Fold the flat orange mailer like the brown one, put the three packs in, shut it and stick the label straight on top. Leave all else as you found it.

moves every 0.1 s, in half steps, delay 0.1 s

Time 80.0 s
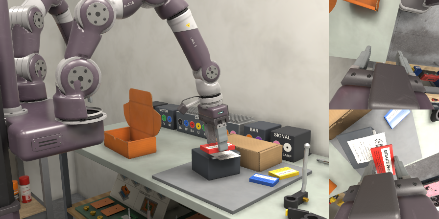C512 R532586513514599504538499407054e489472496 L407571633500600500421500439073e393461590

R418500578501492502500
R420502577501492502500
R419502579503492501500
R418502578503492501500
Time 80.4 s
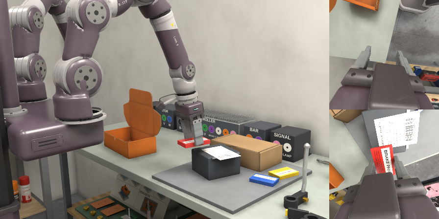C512 R514587532513599505543499410054e478470508 L407571633500600500421500439073e393461590

R418500578501492502500
R418500578501492502500
R418502578501492502500
R418502578503492501500
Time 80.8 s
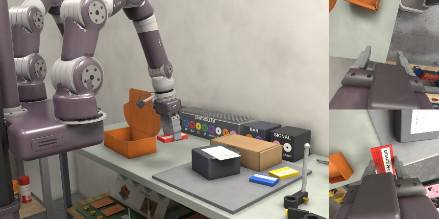C512 R499587547513599506547499412054e471470515 L407571633500600500421500439073e393461590

R421502578504492502500
R426500582502492503500
R431500586501492502500
R436502591501492502500
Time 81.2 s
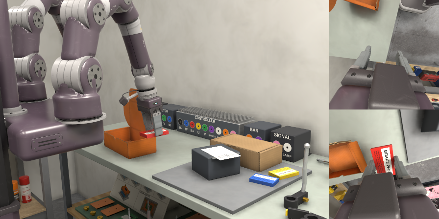C512 R482588567512599506553499415054e460474526 L407571633500600500421500439073e393461590

R437502592503492501500
R439502593
R439500593
R441500592
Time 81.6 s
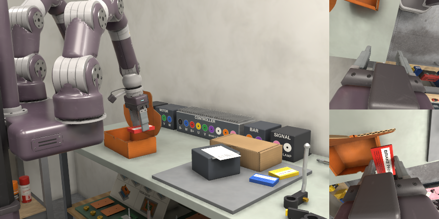C512 R470589588512599507556499417054e453480537 L406571633500600500421500439073e393461590

R441500592
R439502593
R439502593
R439502593
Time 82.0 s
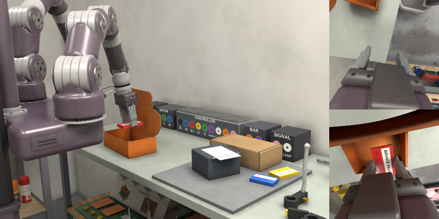C512 R458590608512599507556499417054e446491547 L406571633500600500421500439073e393461590

R454500570
R478498532
R495498508
hold
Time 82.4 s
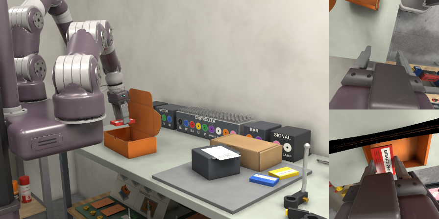C512 R452590618512599508556500417054e443499552 L406571634500600500421500439073e393461590

hold
hold
R502524496
R509552495
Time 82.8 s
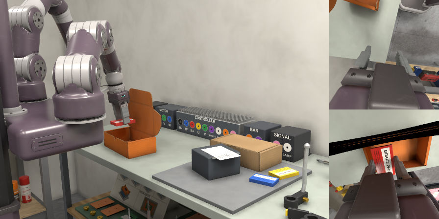C512 R452592618512599508556500417054e443500553 L406571633500600500421500439073e393461590

R510566497
R507564500
R505564501
R504562500
